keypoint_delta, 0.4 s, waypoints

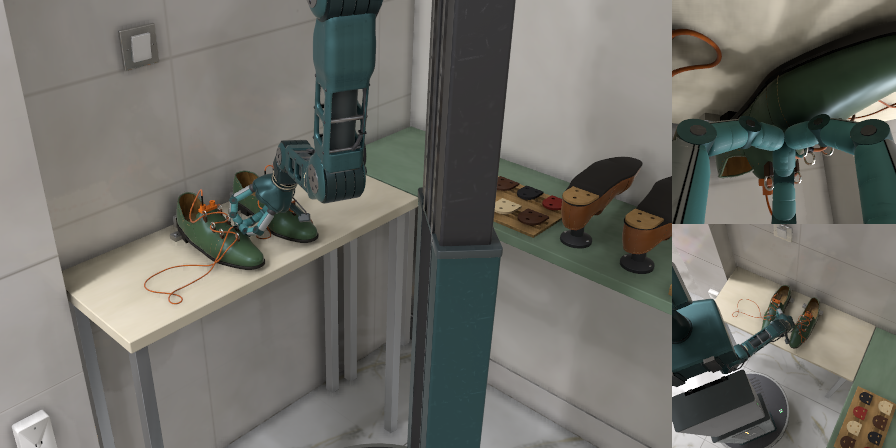R -226 878 1544, -70 72 -4, -39 -43 -82, 2, tips 0 -9 137, 9 5 137, -8 4 137. Base. Camera 934, -1 49 87, 100 1 0

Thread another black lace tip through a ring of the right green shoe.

R505501510503502502505506510t500502497i495497495m505497495 B500500500
